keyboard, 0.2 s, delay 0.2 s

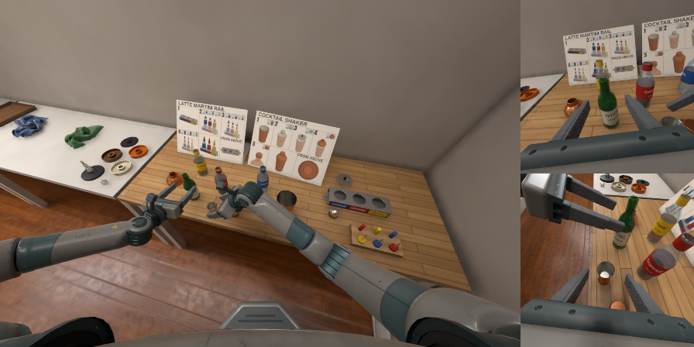R -187 689 410, -60 75 28, 43 0 90, 85. L -331 640 474, 16 38 91, 98 0 -17, 83. Base. Head 0 49. Camera 1570, 0 75 66, 100 0 0

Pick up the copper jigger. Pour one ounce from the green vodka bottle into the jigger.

R> a10 f20 w3 x33 L> d2 f17 w20
